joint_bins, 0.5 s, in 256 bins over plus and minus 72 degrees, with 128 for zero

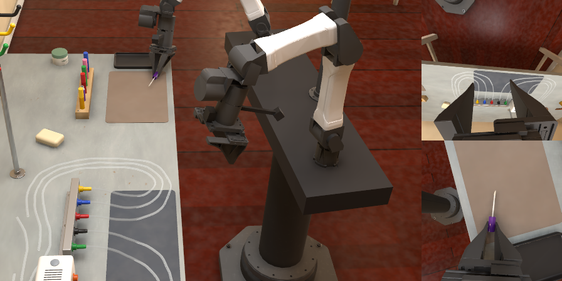R joints -15 30 119 26 68 104, 435 -294 16, 18 33 -93, 88 -47 0, 14. L joints -11 2 101 61 88 -6, 362 360 198, 28 2 -96, -8 100 0, 75. Camera 713 1489 1163, -21 -76 -62, -97 22 5

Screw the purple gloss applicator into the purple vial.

129 122 124 136 129 126 41 128 128 128 128 128 128 255
